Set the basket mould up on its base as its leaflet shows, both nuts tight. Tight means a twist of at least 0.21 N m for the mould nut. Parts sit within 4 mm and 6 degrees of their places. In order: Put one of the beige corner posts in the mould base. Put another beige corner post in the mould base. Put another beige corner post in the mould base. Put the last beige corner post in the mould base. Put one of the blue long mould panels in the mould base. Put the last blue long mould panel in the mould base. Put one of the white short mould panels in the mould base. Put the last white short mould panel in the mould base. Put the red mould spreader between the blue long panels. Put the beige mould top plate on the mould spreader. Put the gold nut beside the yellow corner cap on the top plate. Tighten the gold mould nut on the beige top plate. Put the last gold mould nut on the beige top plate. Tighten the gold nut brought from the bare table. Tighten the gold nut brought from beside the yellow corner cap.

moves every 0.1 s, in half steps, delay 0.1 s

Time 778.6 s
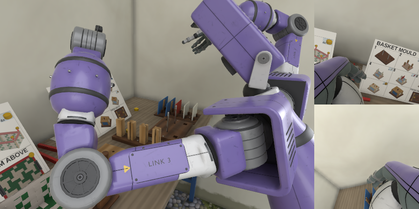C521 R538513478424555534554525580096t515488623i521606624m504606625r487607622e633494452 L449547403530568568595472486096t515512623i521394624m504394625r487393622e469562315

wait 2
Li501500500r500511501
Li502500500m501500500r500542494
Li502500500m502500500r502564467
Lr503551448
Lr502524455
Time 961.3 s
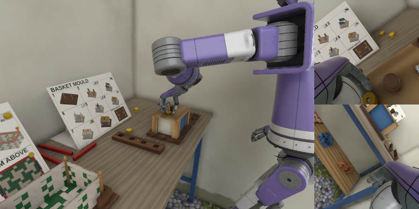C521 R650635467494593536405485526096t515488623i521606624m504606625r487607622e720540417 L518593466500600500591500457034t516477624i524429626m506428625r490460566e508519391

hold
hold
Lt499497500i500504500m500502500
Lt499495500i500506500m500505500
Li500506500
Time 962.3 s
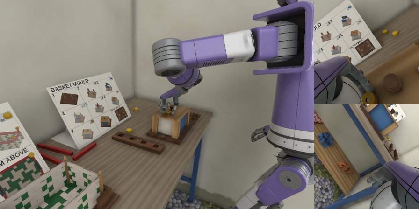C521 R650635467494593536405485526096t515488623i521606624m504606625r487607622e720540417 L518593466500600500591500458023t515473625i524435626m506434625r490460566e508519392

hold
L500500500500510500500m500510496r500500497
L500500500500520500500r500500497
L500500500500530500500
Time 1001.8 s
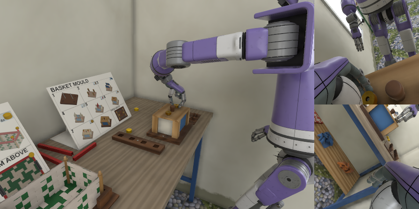C521 R650635467494593536405485526096t515488623i521606624m504606625r487607622e720540417 L530593491501600501405500532021t515472624i524435625m506437625r490457555e524520438

L498500500500546500500t501486496i499507498m500506498
L498500500500522500500
L500500500500506502500
hold
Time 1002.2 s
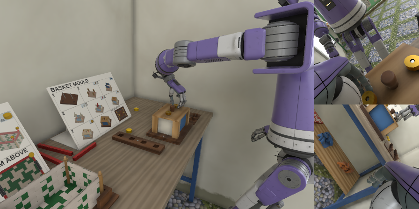C521 R650635467494593536405485526096t515488623i521606624m504606625r487607622e720540417 L530593491501600500417501556021t515472624i524435625m505437625r490457555e528521442

hold
Lt500492498i499505499m500504498
L498496498t500499500i500501500m500501500
L498492500t500501500i500499500m500499500
L498486500500498500500t500501500i500498500m500498500
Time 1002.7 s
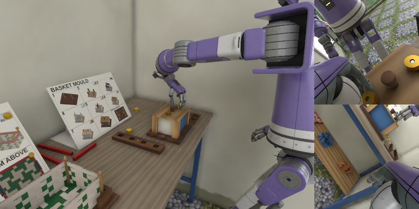C521 R650635467494593536405485526096t515488623i521606624m504606625r487607622e720540417 L530593490500600500417500556023t515473625i524434625m505436626r490457555e528520442

L500482500500484500500t500502500i500498500
L500482500500462500500t500502500i500498500m500498500
L500488500500430500500t500504500i500497500m500495500r500501503e452486442
L498494500500406500500r500503506e440484418
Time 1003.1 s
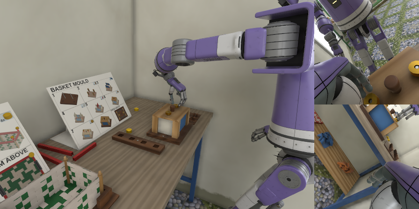C521 R650635467494593536405484526096t515488623i521606624m504606625r487607622e720540417 L530590491500600500411500546027t515475624i524432625m505434626r490457555e525519439

L498496498500392500500m501497500r500502507
L500498498502388500500r500502506e445484392
L502498500502386498500r500500505
L502500500502390498500r500500503e468470411
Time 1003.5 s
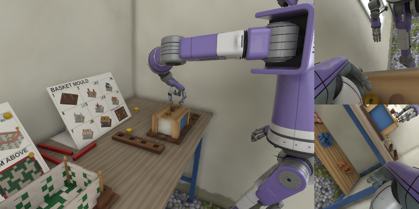C521 R650635467494593536405484526096t515488623i521606624m504606625r487607622e720540417 L530589490499600500406499467033t515478624i524429625m506429626r490460563e511515415

L502500500502404498500
L500500500502418500500
L500502500502426500500e494438487
L502498500502442498500
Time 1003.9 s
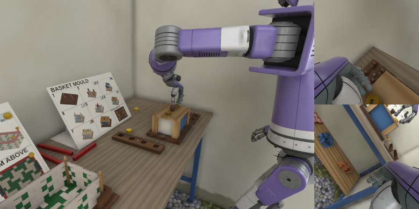C521 R650635467494593536405485526096t515488623i521606624m504606625r487607622e720540417 L530589490499600500446499416033t515478624i524429625m506429626r490459566e508505407

L502498500500458498500
L500500500500466500500
L500500498500468500500e508462520
L504498499500468498500
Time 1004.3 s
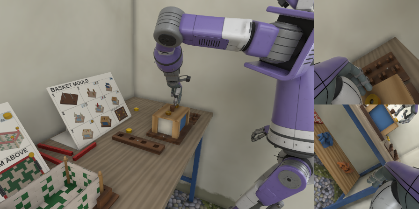C521 R650635467494593536405485526096t515488623i521606624m504606625r487607622e720540417 L530589490499600500473500404033t515478624i524429625m506429626r490459566e510494411

L502502500500466498500
L498500502500458500500
L498500500498436502500
L498498502500412502500
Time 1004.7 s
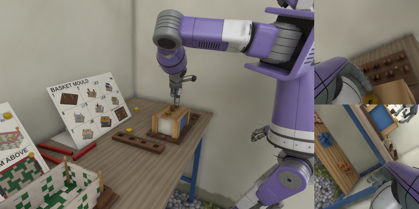C521 R650635467494593536405485526096t515488623i521606624m504606625r487607622e720540417 L530589490500600499501499400033t515478624i524429625m506429626r490459566e508505405

L497498504502398500500
L498498502502390500500e515544550
L500500502502390502500
L502502502500388502500e533532585
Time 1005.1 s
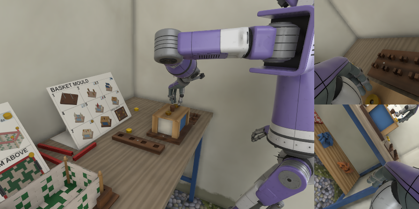C521 R650635467494593536405485526096t515488623i521606624m504606625r487607622e720540417 L530589490501600500559499419033t515478624i524429625m506429626r490459566e509513408

L502512500500390500500e540532589
L502516500500394502500e543528585
L502522498498416502500e539530566
L502520498498442500500e530524544
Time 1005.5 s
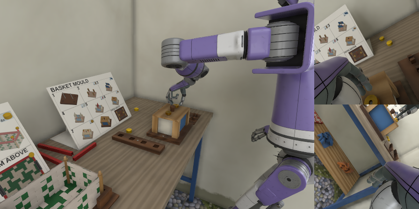C521 R650635467495593536405485526096t515488623i521606624m504606625r487607622e720540417 L530591491500600501600500492033t515478624i524429625m506429626r490459566e518521428

L502514498498468500500
hold
hold
hold
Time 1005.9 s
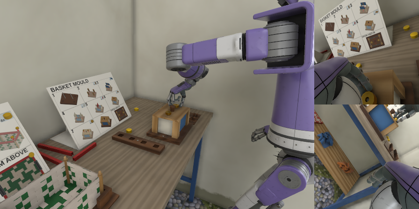C521 R650635467494593536405485526096t515488623i521606624m504606625r487607622e720540417 L530593490500600500599500512033t515478624i524429625m506429626r490459566e520523431

Lt500497500i500502500m500504500
Lt500495500i500505500m500506500
Lt500495500
Lt500495500i500505500m500506499
Lt501500500i500505500m500501499
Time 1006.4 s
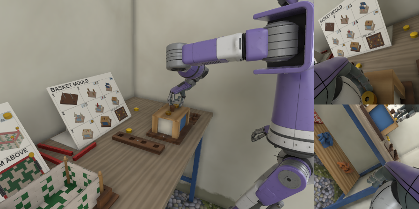C521 R650635467494593536405485526096t515488623i521606624m504606625r487607622e720540417 L530593490500600500599500511024t515474625i524434625m506434626r490459566e520523431

Lt500497499i499501500m500503499
Lt501489497i499504499m500506498r500500499
Lt501484496i499505498m500508497r500500497
L500500500500502500500t501486496i499506498
L500500500500512500500t501486496i499507498m499508497r500500497
L500500500500524500500r500500497
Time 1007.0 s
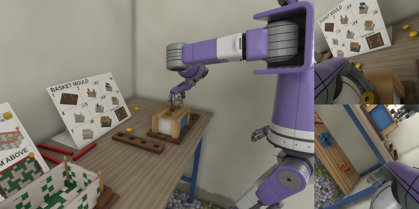C521 R650635467494593536405485526096t515488623i521606624m504606625r487607622e720540417 L530593490500600500600500508022t515472624i524435625m506435625r490459563e520522430

L500498500500544500500
L498498500500560500500r500500497
L498498500500574500500e468472451
L498498500500582500500t499485496r500499497
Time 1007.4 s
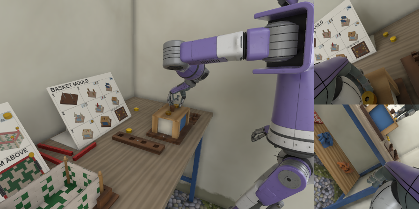C521 R650635467494593536405485526096t515488623i521606624m504606625r487607622e720540417 L530593490500600500595500470021t516472624i524436625m505435625r490459559e515519423

L500498500500586498500t499483495i499507498m500509497
L500498500500586498500t499481495i499508498r500499498e473470436
L500498500500586500500t499481494i499509497m500510496r500499499
L500498500500586500500r500499499
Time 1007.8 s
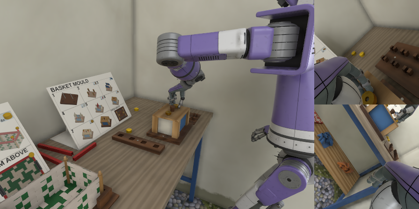C521 R650635467494593536405484526096t515488623i521606624m504606625r487607622e720540417 L530593490500600499567500426021t516471624i524436625m505435626r490458557e511515414

L500498500500586498500r500499499e487464459
L498498500500586498500
L500498500500578498500e499442504
L502500500500572498500
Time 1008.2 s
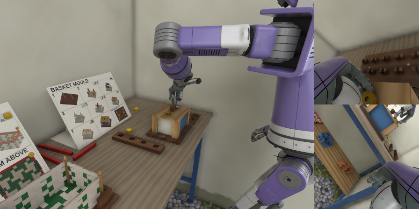C521 R650635467494593536405485526096t515488623i521606624m504606625r487607622e720540417 L530593490500600499506500400020t515471624i525436625m505435626r490457556e508505407

L502498500500558498500
L500496500500538500500e524430557
L496496501500522502500e516462534
L496498501500516500500
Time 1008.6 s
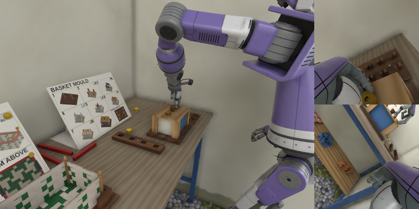C521 R650635467494593536405485526096t515488623i521606624m504606625r487607622e720540417 L530593490500600500475500403020t515471624i525436625m505435625r490457556e512492416

L500498502500516500500t501483495i498507498m501510496e492520486
L502498502500518500500t500481494i498508498m501511496
L502498502500518500500
L500498500500516498500m500510496
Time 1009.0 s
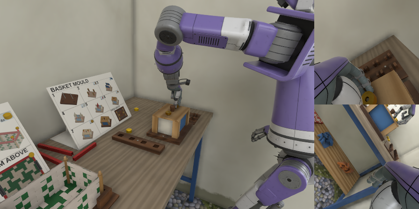C521 R650635467494593536405485526096t515488623i521606624m504606625r487607622e720540417 L530593490499600500464500407021t516472624i524436625m506435626r490457556e510499412

L500498500500516500500
L500498500500518500500t499484495i498507498m500509496
L500498500500528500500t498487496i498505498m500508497
L500498500500552500500t498486496i498506498
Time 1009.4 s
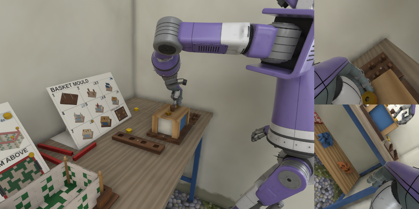C521 R650635467494593536405485526096t515488623i521606624m504606625r487607622e720540417 L530593490500600500454500411021t516472624i524436625m507435626r490457556e509504409

L498498500500574500500t498486496i499505498
L498498500500584498500t499485496i499507499m500509497
L500498500500586500500t499483495i499508498m499510496e522532557
L500498500500586500500t499481494i498509497m499512495
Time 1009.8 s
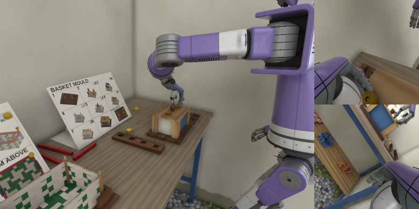C521 R650635467494593536405485526096t515488623i521606624m504606625r487607622e720540417 L530593490500600500413500451021t515471624i524436625m506434626r490457556e511517414

L500498502500586500500
L500498502500586500500e540510583
L500498502500586502500m500511496
L500498502500586502500
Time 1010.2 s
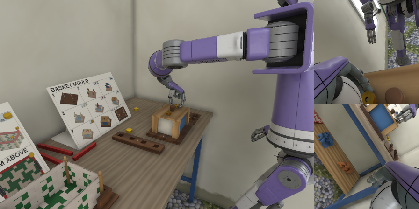C521 R650635467495593536405485526096t515488623i521606624m504606625r487607622e720540417 L530593490501600501400501510021t515471624i524436625m506435626r490457556e519520430

L500500502500580502500
L500500502500566502500e544498557
L500500500500546502500
L500500500500524502500
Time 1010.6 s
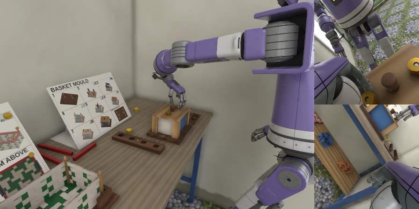C521 R650635467494593536405485526096t515488623i521606624m504606625r487607622e720540417 L530593490501600501415501553021t515471624i524436625m506435626r490457556e527521441

hold
hold
Lt498487496i499506499m500508497
L500498502t499494499i500502500m500504499
L500492502500500502500t500501500i500499500m500499500
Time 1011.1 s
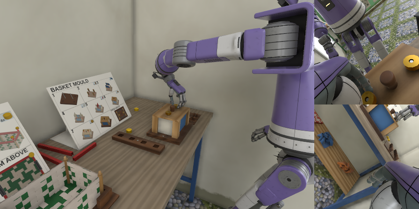C521 R650635467494593536405485526096t515488623i521606624m504606625r487607622e720540417 L530593490501600500417500556021t515472624i524436625m506435626r490457556e528521442

L500486500500498502500t500501500m500499500
L500482500500482500500t500501500i500499500m500498500
L500482500500462500500t500502500i500498500m500498500
L498488500500432500500t500504500i500496500m500495500e455488445
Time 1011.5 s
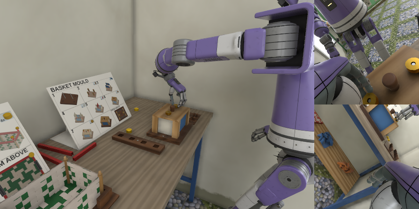C521 R650635467494593536405484526096t515488623i521606624m504606625r487607622e720540417 L530591490500600500413500549025t515474624i524434625m506433626r490457556e525519439

L498494500500406500500m500496499r500502505e442486418
L498498498500390500500i500497500r500501505
L500498498500386500500r500500506
L500498500502390498500r500501506e458478401
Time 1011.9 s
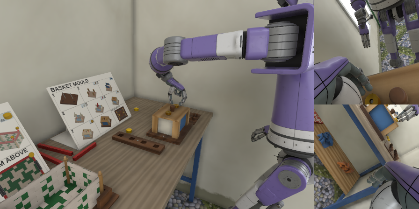C521 R650635467494593536405485526096t515488623i521606624m504606625r487607622e720540417 L530589490499600500400499495033t515477624i524430625m506429625r490459559e516517426

L500500500502390498500
L500500500502402498500
L502500500502416500500r500500501e487454461
L502500500502426500500r500500501
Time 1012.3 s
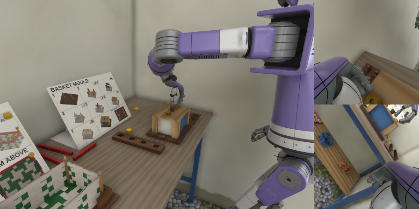C521 R650635467494593536405485526096t515488623i521606624m504606625r487607622e720540417 L530589490500600500435499424033t515477624i524429625m506428625r490460565e509509407

L502498500502442500500e501434506
L500500500500458498500e508436522
L500498500500464498500e511442528
L500500498498466498500e506472511
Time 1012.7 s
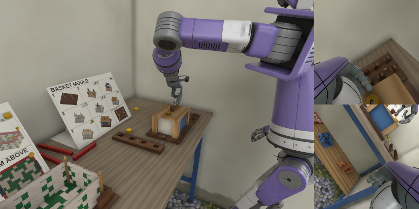C521 R650635467494593536405484526096t515488623i521606624m504606625r487607622e720540417 L530589490499600500468500405033t515477624i524429625m506428625r490460566e510496410

L504502499498466498500
L500498500500466500500
L500502500500452502500
L498500502500428502500
